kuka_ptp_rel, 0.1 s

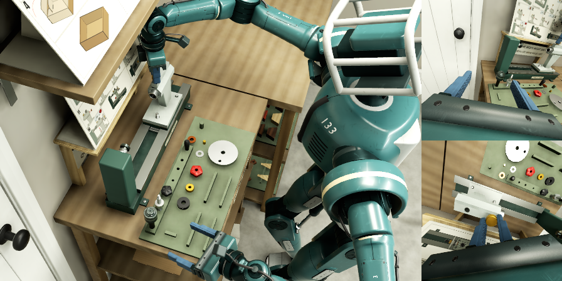R joints 94 34 -79 72 89 -104 21, 560 -227 269, 0 0 -100, -29 96 0, 23. L joints -30 80 4 131 -15 -10 -98, 445 257 196, 83 -49 -26, -51 -86 -1, 86. Torso joints 450. Base. Camera 406 776 1324, -1 -59 -80, -100 -3 4

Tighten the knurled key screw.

R: PTP_REL {A1 0.27, A2 0.03, A3 -0.45, A4 -0.04, A5 0.28, A6 0.22, A7 12.14}
R: GRIP(15.6)
L: PTP_REL {A1 -0.06, A2 0.02, A3 0.07, A4 0.01, A5 0.02, A6 0.00, A7 0.01}
